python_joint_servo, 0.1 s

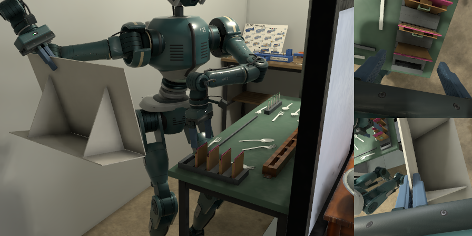R joints 118 107 -76 87 -64 115 -30, 259 -557 392, 37 46 -81, 48 -84 -26, 3. L joints 73 -8 -86 74 68 -94 111, 424 -118 112, 8 4 -100, 50 -87 0, 90. Torso joints 407. Base. Camera 1429 -716 623, -84 42 -34, 45 89 -1
right.servo_j([2.057, 1.872, -1.320, 1.514, -1.117, 2.010, -0.515])
right.gripper.move(0.003)
left.servo_j([1.280, -0.137, -1.493, 1.294, 1.178, -1.632, 1.933])
left.gripper.move(0.090)
torso.move(0.407)
base.move(0.000, 0.000, 0.000)

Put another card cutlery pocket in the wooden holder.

right.servo_j([2.059, 1.874, -1.320, 1.514, -1.112, 2.008, -0.515])
right.gripper.move(0.000)
left.servo_j([1.254, -0.137, -1.508, 1.277, 1.159, -1.605, 1.919])
left.gripper.move(0.081)
